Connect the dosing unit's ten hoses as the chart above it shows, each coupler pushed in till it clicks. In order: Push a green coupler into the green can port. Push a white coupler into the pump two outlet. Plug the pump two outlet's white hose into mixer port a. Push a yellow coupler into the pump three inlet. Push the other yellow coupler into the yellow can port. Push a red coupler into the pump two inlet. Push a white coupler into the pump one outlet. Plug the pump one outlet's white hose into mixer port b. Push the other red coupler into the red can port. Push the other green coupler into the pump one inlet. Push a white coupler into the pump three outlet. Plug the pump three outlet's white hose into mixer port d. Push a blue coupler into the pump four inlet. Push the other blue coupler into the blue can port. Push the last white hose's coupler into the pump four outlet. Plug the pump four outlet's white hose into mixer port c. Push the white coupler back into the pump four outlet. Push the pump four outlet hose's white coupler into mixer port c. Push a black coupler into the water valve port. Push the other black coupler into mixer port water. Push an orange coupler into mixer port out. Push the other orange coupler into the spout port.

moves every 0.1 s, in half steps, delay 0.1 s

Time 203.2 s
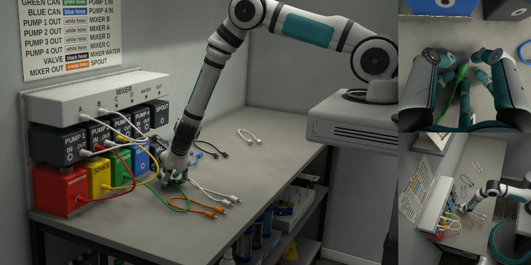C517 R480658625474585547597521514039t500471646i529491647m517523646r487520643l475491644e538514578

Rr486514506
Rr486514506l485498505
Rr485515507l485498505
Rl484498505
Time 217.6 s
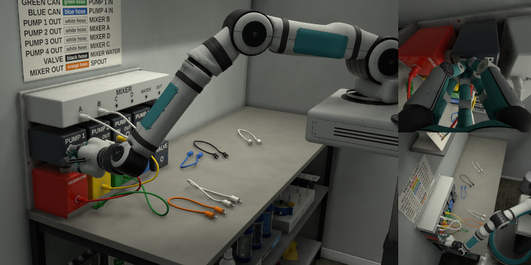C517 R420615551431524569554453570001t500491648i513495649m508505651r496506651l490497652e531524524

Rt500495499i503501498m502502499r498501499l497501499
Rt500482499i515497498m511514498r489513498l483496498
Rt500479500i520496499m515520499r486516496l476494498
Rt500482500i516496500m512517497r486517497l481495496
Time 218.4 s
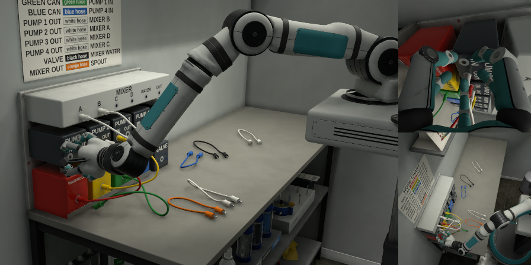C517 R420615551431524569554453570047t500468646i532491647m521524647r481524647l468491646e531524524

Ri499500500l501500500
Ri498500500m499500500l501500500
Rm499500500l501500500
Rm499500500l501500500
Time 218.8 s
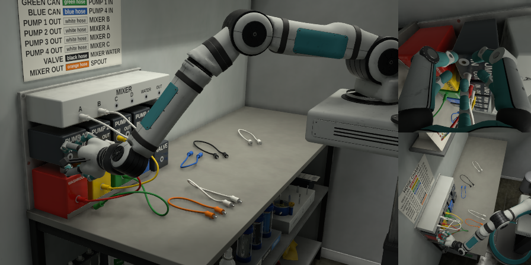C517 R420615551431524569554453570047t500468646i531491647m520525647r481525647l469491647e531524524

Rm499500500l501500500
Rm499500500l501500500
Rl501500500
hold
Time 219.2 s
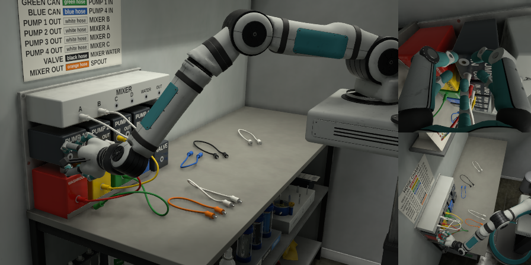C517 R420615551431524569554453570047t500468646i530491647m519525647r481525647l470491647e531524524

hold
R507488488498504495500
R511478474495508490500
R513474471493510489500
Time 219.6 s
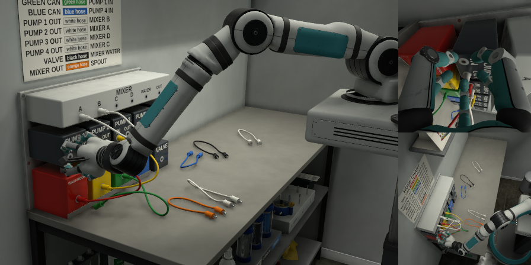C517 R421613549433526570554453570047t500469646i530491647m519525647r481525647l470491647e531523523

R511478476493510489500
R507486486
hold
R504498501498500499500
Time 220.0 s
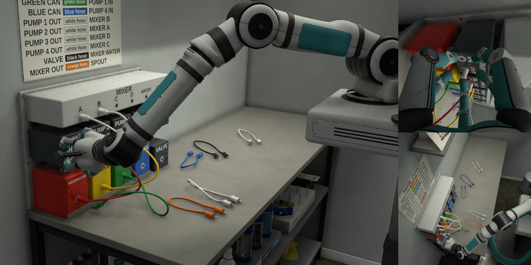C517 R423610544439533572555452568047t500469646i530491647m519525647r481525647l470491647e533520520

hold
hold
R515490482504490506500t500501500i498500500m499499500r502498500l502500500
R531486467505480510500t500501500i499500500r502499499l501500500
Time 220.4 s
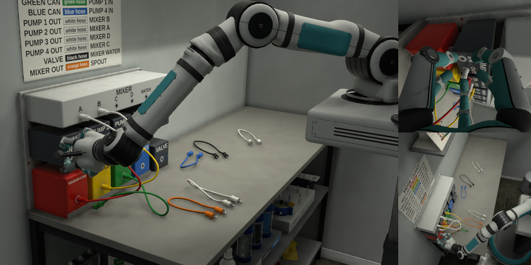C517 R423610544438533571554452569047t500469646i530491647m519525647r481525647l470491647e533519520

R555490471505474510500t500503499i494501498m496495498r504495498l506502498
R575496487504470508500t500501500i499500500m499499500r501499500l501500500
R590502499499466504500i499500500l501500500
R600506505490466503500t500503499i496501498m497497498r502497498l504501498
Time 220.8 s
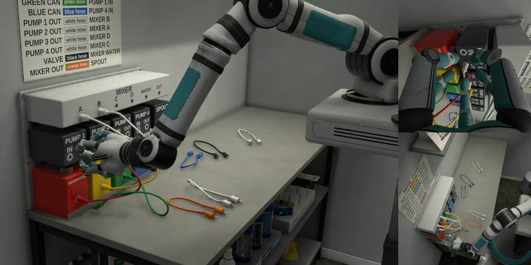C517 R435609538422526557542453578040t500471646i527491646m516523646r484522646l473491646e537508519

R608508508483466500500t500501500i500500501m500500501r500501500l500500501
R614508508471464498500i499501500m499498500r501498500l502501500
R618514515459466496500t500502500i496501499m498496499r503496499l504501499
R608528531450474492500t500500501i501500500m501501500r499501500l499500500
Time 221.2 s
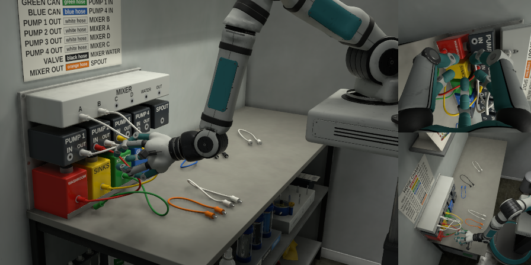C517 R459611538411534529518468593038t500472646i526492646m516521646r485521646l475492646e543493525

R590544546440482491500r498503501
R565560562434492489500
R543570575434500489500
R528574581438504490500
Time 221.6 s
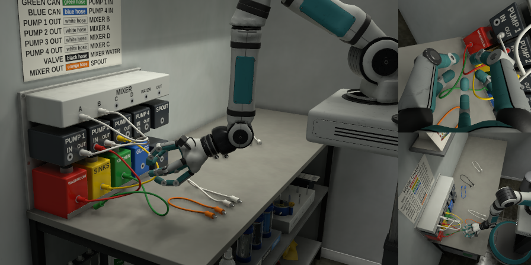C517 R477623547412547501507513599040t500472647i526492646m516522646r484522646l474492646e542490544

R520566573445504493500
R514550556460504494500
R510532536474502497500
R506514517488500498500
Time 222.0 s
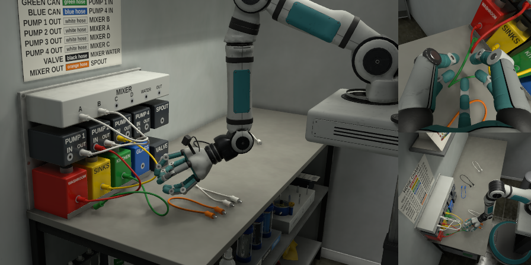C517 R480636561414549486512547588040t500472647i527492646m517523646r484523647l474492646e539502567

hold
R502496501500500500500
hold
R500502500499502502500
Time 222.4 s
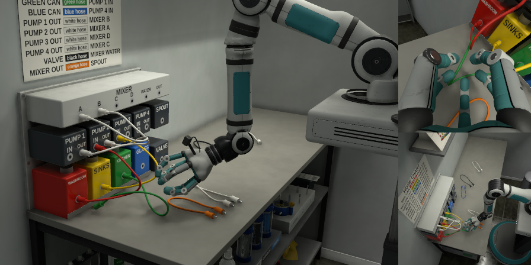C517 R481637562414549484512550586040t500472647i527492646m517523646r484523647l474492646e539504571

R492512497500504511500
R488520493501506515500
R486524493500504513500
R486524493499502508500t500503500i499500501m499499501r501498500l501500501
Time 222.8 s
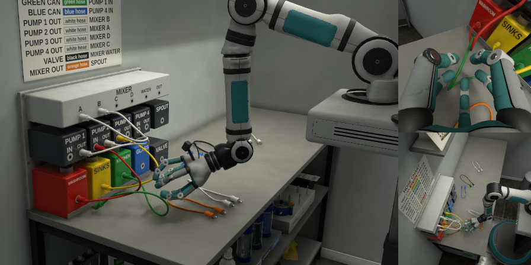C517 R478640561411543487511550586040t500472647i527492646m517523646r484523647l474492646e536510569

R488522493t500504500i496501501m497497501r502497500l503501501
R491516495t500502499i499500499m499499499r501498499l502500499
Rt500506498i493502497m496494497r505494497l507502497
R502500501t500501500i498500500m499498500r501499500l502500500
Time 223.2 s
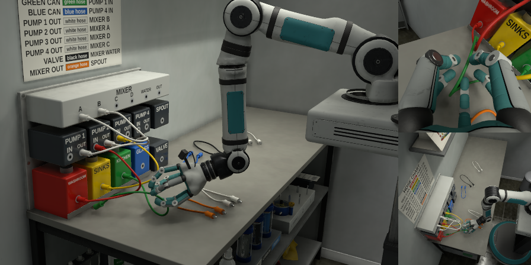C517 R475645559409540487510551586034t500475646i524492646m515521646r485520646l476492646e533517568

Rt500503499i496501499m497496499r502497499l504501499
R502498501t500498501i503499501m501502501r498502501l498499501
Rt500502501i499500501m499499501r501499501l501501501
Rt500503501i498501501m498498501r501498501l502501501
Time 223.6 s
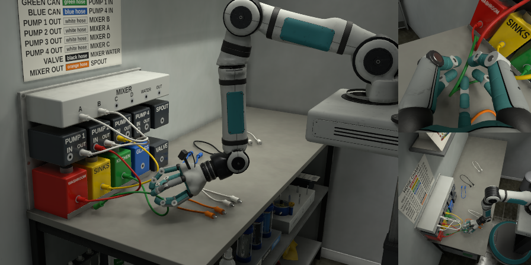C517 R475645559409540487510551586030t500477646i522493646m513518646r486518646l479493646e533518568

Rt500505500l504501500
Rt500505500i495502500m497495500r503496500l505502500
Rt500505500i495502500m497495500r503496500l505502500
Rt500505500i495502500m497495500r503496500l504502500
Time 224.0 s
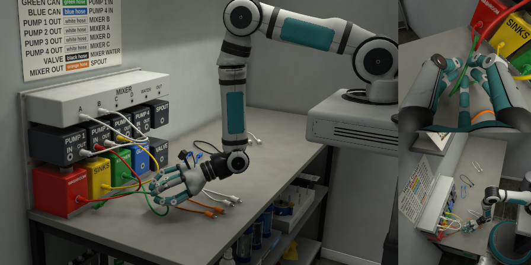C517 R475645559409540487510551586021t500483647i519494647m511515647r488515647l482494647e533518568

Rt500505500i495502500m496495500r503496500l505502500
Rt500505500i495502500m496495500r503496500l505501500
Rt500505500i495502500m496495500r503496500l505501500
Rt500505500i494502500m496494500r503495500l506502500
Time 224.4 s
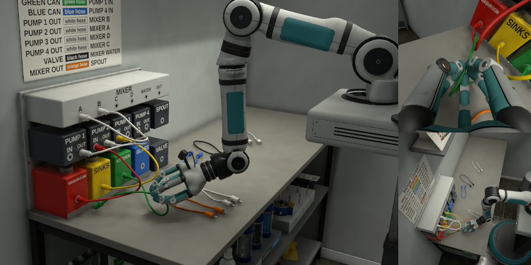C517 R475645559409540487510551586009t500489647i513496647m507509648r492512647l487496647e533518568

Rt500506499i493502499m495493501r504494499l506502499
Rt500507499i491503501m494492499r505493500l509503501
Rt500508499i490503500r506491500l510504500
Rt500509499i489504497m494492496r507489498l509503498
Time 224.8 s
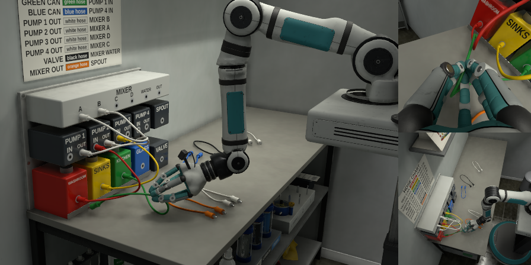C517 R475645559409540487510551586005t500491649i511497651m505508651r493511651l489496652e533518568

Rt500510498i490503496m496493497r505491496l509504496
Rt500512493i484505492m492486493r510485492l517507492
Rt500516490i477506488m488480488r514478487l524509487
Rt500518489i474507486m486477486r516475485l527510485
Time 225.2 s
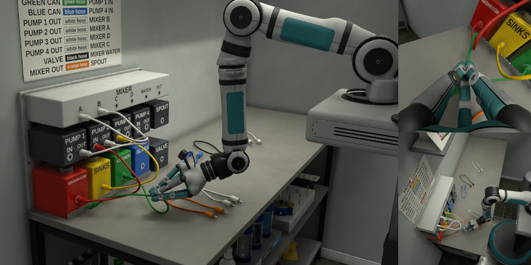C517 R475645559409540487510551586004t500493650i509499651m504508651r494511653l490496652e533518568

hold
Rt500518490
hold
hold
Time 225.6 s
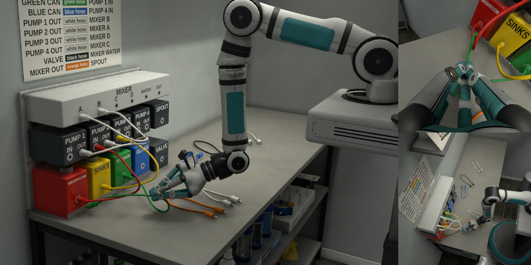C517 R475645559409540487510551586003t500493650i509498651m504508651r494510652l490495652e533518568

hold
hold
R502500501
hold
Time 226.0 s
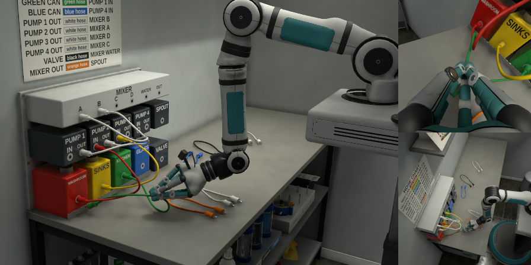C517 R475645559409540487510551586003t500493650i509498651m504508651r494510652l490495652e533518568

hold
R506488500501494503500
R511478498500488506500
R516474497499486508500
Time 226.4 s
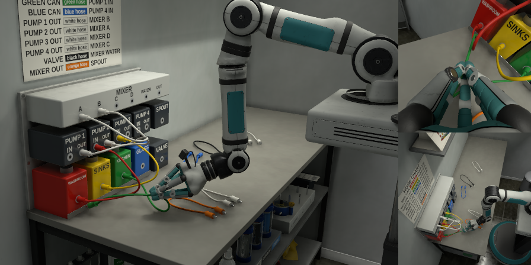C517 R476643559409539484507551586003t500493650i509498651m504508651r494510652l490495652e533517568

R518474498498484510500
R518472498498484510500
R516472497498484510500
R513474498498484510500
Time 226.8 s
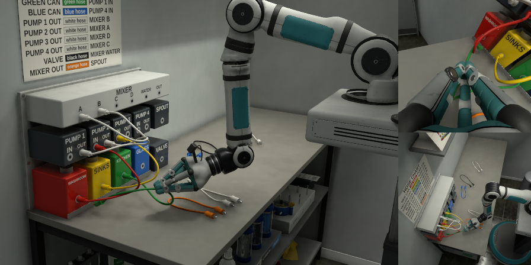C517 R479638558409533474494551586003t500493650i509498651m504508651r494510652l490495652e536516574

R513480498498486510500
R509488499
hold
R502496501500498500500
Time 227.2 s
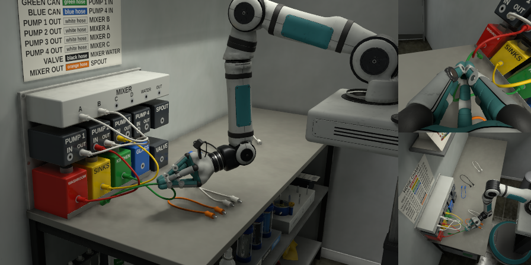C517 R481634557410528467485551585003t500493650i508498651m504508651r494510652l490495652e538515578

hold
hold
hold
hold
